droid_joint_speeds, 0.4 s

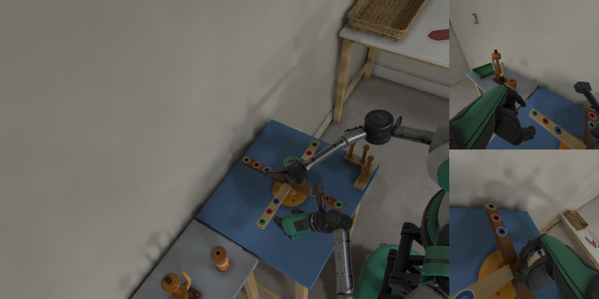R joints 92 10 -87 69 51 -108 116, 598 -67 117, 0 0 -100, 45 -89 0, 28, tips 14 24 125, 24 67 126, 7 67 125, -10 41 57, -22 42 51. L joints 88 60 -75 130 41 -82 128, 534 146 233, 45 -45 -77, -71 -71 0, 28, tips 16 -17 125, 16 -77 126, 7 -43 74, -10 -40 66, -21 -39 59. Torso joints 230. Base. Camera 314 674 1401, 36 -48 -80, -89 -43 -15

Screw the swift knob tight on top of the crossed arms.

[0.01, 0.17, -0.03, 0.27, -0.06, 0.19, -0.27, 0.67, 0.000, 0.001, 0.000, 0.000, 0.003, 0.000, 0.000, 0.003, -0.001, 0.000, -0.001, 0.005, 0.000, -0.002, 0.003, 0.00, -0.01, 0.00, 0.00, 0.00, -0.01, 0.00, 0.71, 0.000, 0.000, 0.000, 0.000, 0.000, 0.000, 0.000, 0.000, 0.000, 0.000, 0.000, 0.000, 0.000, 0.000, 0.000, 0.000, 0.000, 0.000, 0.000]
